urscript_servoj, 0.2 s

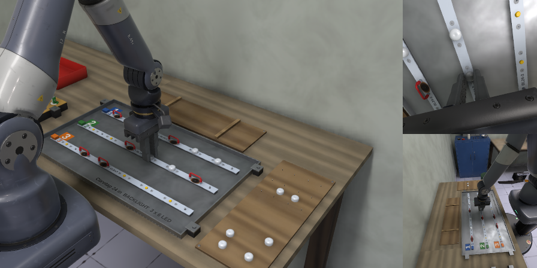R joints -3 42 109 0 28 -87, 419 19 17, 1 0 -100, -100 1 -1, 16. Torso joints 532. Base. Camera -195 -599 640, 67 50 -55, 60 -80 1
servoj([-0.0508, 0.7412, 1.9059, 0.0024, 0.4849, -1.5127])
rq_move(218)
set_torso([0.532])
set_base([0.000, 0.000, 0.0000])

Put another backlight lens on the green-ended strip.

servoj([-0.0503, 0.7386, 1.9068, 0.0027, 0.4874, -1.5134])
rq_move(255)
set_base([0.000, 0.000, -0.0003])
